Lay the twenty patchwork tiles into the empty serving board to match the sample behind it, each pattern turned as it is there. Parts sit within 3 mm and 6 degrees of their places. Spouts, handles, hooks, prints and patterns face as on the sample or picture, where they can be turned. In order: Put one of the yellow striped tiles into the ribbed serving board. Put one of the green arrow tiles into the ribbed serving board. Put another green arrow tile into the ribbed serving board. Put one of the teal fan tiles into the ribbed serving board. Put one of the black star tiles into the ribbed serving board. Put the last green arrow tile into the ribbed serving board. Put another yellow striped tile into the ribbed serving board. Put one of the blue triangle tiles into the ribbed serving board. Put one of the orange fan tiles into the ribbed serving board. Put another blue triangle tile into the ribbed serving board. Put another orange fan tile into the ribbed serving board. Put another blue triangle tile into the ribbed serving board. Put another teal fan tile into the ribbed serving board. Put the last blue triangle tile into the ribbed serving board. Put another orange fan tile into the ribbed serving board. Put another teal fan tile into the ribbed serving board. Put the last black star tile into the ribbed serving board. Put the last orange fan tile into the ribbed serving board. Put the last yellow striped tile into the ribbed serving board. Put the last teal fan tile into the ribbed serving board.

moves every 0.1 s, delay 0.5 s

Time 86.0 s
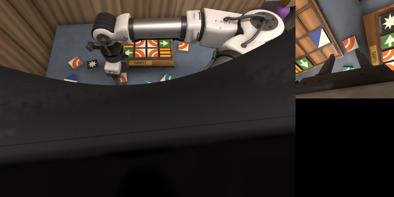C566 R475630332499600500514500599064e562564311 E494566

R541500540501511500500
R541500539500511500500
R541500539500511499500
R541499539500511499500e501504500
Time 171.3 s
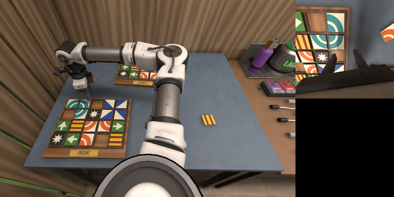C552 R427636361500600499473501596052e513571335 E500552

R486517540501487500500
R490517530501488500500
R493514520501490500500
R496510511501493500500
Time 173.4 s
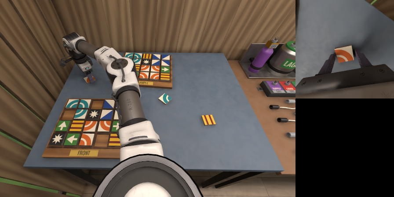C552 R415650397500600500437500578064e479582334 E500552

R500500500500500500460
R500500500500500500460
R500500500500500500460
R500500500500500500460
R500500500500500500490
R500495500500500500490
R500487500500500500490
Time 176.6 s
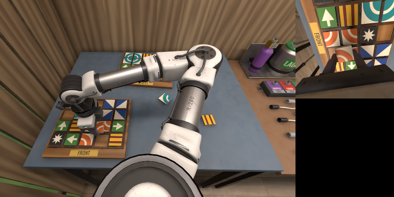C552 R449637310500600501492499600049e537567327 E500552

hold
hold
hold
hold
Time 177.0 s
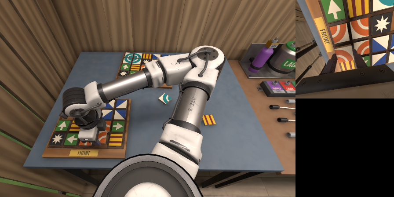C552 R452639304500600500501500600049e538567327 E500552

hold
R500503499
R500505499
R500507499
R500508500
R500507500
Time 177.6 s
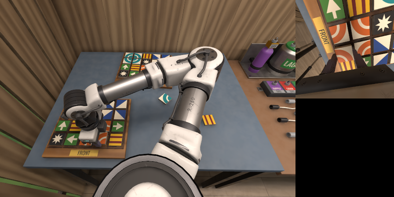C552 R452640304500600500501500600049e538568327 E500552

R500506500
R500505500
R500504500
hold
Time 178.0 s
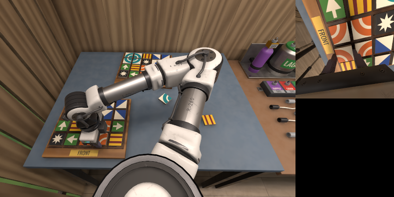C552 R452643304500600500501500600049e537569327 E500552

hold
R500502500500500500510
R500502500500500500503
R500501500
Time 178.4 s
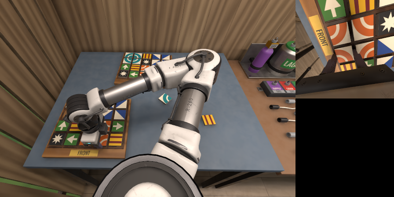C552 R451645304500600500501500600049e537570328 E500552

R500499500
R500493502e501500499
R500484500
R503480501
R509482504
R519488508500499500500
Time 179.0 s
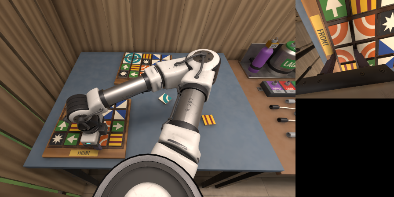C552 R451645303500600500501500600052e537570328 E500552

R529491512
R539495515500499500500
R547497518500499500500
R552500519
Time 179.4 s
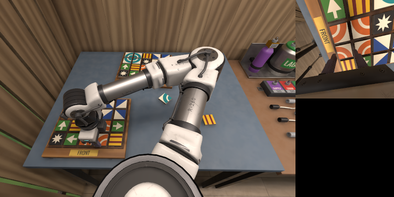C552 R452638304500600500501500600052e538568327 E500552

R553500519500499499500
R554500518500499499500
R554500517500498499500
R554500515
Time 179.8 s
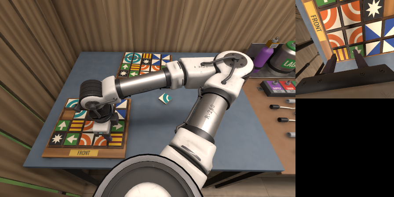C552 R465635309500600500500500600052e551566319 E500552

R554500514
R555500514500499500500
R555500513e518504451
R555500512500499499500e514505456
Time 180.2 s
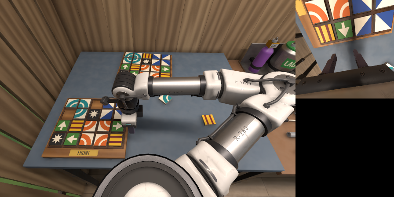C552 R488635317500600500498500600052e575566293 E500552

R555500510500499499500
R555500509500498499500
R556500508
R556501507
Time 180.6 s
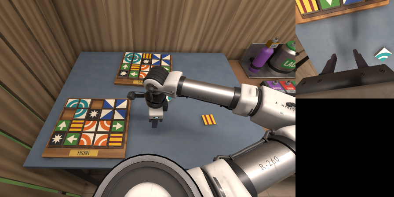C552 R510635323499600500496500600052e585567272 E500552

R555504506500499500500
R554508505
R553512504500499499500
R548515503500499499500
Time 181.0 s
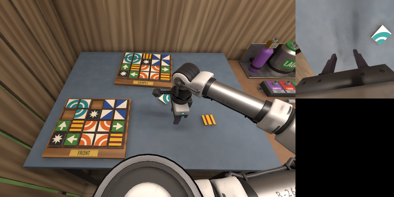C552 R532636327500600500494500600052e588568256 E500552

R540517502
R530516502500499500500
R520513501500499499500
R510509500500499499500
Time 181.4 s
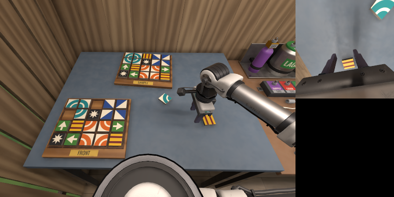C552 R554639329499600500493500600052e589570246 E500552

R503505500
hold
hold
hold
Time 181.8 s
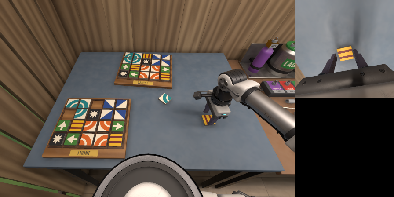C552 R567645330500600500492500600052e589573243 E500552

hold
R500504501500500500512
R499508501
R499509501
R500507500
hold
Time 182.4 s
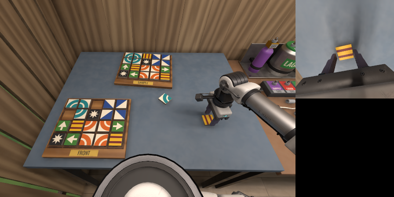C552 R568646330500600500491500600052e589574243 E500552

hold
R500500500
hold
hold
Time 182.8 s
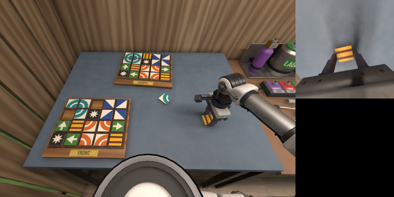C552 R568649330500600500491500600062e589575244 E500552

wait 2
R500500500500500500460
R500500500500500500460
R500500500500500500460
hold
R500500500500500500460
R500500500500500500490
R500496500500500500490
